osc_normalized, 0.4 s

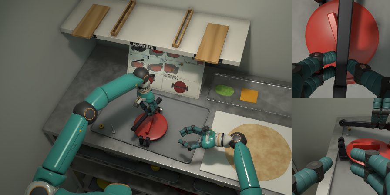R 500 -145 151, -6 96 -26, 100 6 0, 24, tips 0 -21 146, 12 20 146, -12 20 147. L 604 53 133, -5 -9 -99, 27 96 -10, 10, tips 0 14 145, 12 -13 146, -12 -13 146. Base. Camera -219 -333 1374, 56 27 -78, 34 -94 -7

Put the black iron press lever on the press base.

[0.000, 0.000, 0.000, 0.000, 0.000, 0.000, 0.62, 0.000, 0.000, 0.000, 0.000, 0.000, 0.000, 0.000, 0.000, 0.000, -0.021, -0.012, -0.051, 0.021, 0.040, 0.441, 1.00, 0.000, 0.000, 0.000, 0.000, 0.000, 0.000, 0.000, 0.000, 0.000, 0.000, 0.000, 0.000]
